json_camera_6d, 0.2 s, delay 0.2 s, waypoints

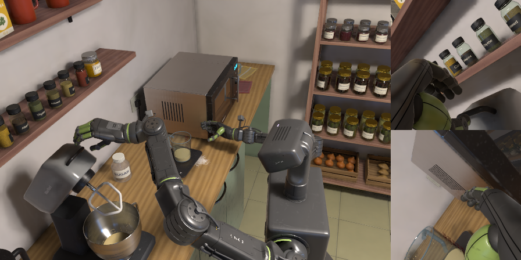R 46 10 1773, -97 25 -8, -20 -53 82, 96, tips 15 -25 115, 21 119 116, 4 119 117, -12 119 114, -28 117 93. L -329 39 1090, -72 55 42, 69 61 39, 32, tips 15 -24 124, 21 -71 125, 4 -72 126, -12 -73 122, -28 -75 109. Camera 1165, -6 -82 -57
{"right": {"position": [0.046, 0.010, 1.773], "rotation": [-0.161, -0.811, -0.563, -0.204, -0.531, 0.823], "gripper": 0.096, "thumb": [0.015, -0.025, 0.115], "index": [0.021, 0.119, 0.116], "middle": [0.004, 0.119, 0.117], "ring": [-0.012, 0.119, 0.114], "little": [-0.028, 0.117, 0.093]}, "left": {"position": [-0.329, 0.039, 1.090], "rotation": [0.041, -0.573, 0.818, 0.693, 0.606, 0.390], "gripper": 0.032, "thumb": [0.015, -0.024, 0.124], "index": [0.021, -0.071, 0.125], "middle": [0.004, -0.072, 0.126], "ring": [-0.012, -0.073, 0.122], "little": [-0.028, -0.075, 0.109]}}

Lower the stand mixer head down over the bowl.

{"right": {"position": [0.046, 0.011, 1.773], "rotation": [-0.161, -0.811, -0.563, -0.216, -0.528, 0.821], "gripper": 0.096, "thumb": [0.015, -0.025, 0.115], "index": [0.021, 0.119, 0.116], "middle": [0.004, 0.119, 0.117], "ring": [-0.012, 0.119, 0.114], "little": [-0.028, 0.117, 0.093]}, "left": {"position": [-0.349, 0.056, 1.102], "rotation": [0.016, -0.571, 0.821, 0.695, 0.596, 0.402], "gripper": 0.036, "thumb": [0.015, -0.021, 0.124], "index": [0.021, -0.072, 0.125], "middle": [0.004, -0.072, 0.125], "ring": [-0.012, -0.073, 0.122], "little": [-0.028, -0.075, 0.109]}}
